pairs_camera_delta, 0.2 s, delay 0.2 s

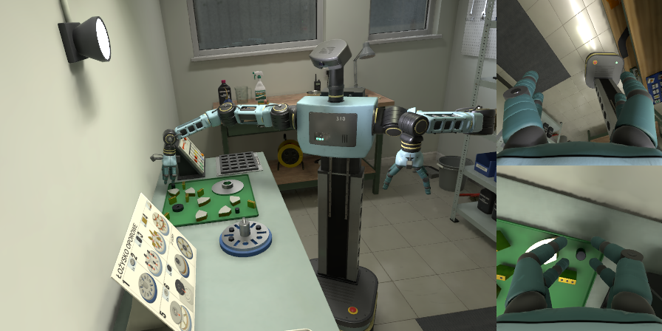R -402 70 1747, -10 94 33, -36 -35 87, 32, tips 19 -24 131, 19 24 131, -19 24 131, -19 -24 131. L 541 70 1184, 8 91 40, -91 -10 41, 112, tips 19 66 131, 19 -66 131, -19 -66 131, -19 66 131. Base. Camera 783, -8 -92 -40

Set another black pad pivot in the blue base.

R: position x=+1 y=+18 z=+11 thumb thumb_x=+0 thumb_y=+0 thumb_z=+0 index index_x=+0 index_y=+0 index_z=+0 middle middle_x=+0 middle_y=+0 middle_z=+0 ring ring_x=+0 ring_y=+0 ring_z=+0 | L: rotation rx=+0.1 ry=+0.0 rz=+0.1 | base forward=+0 left=+0 turn_left=+0.0
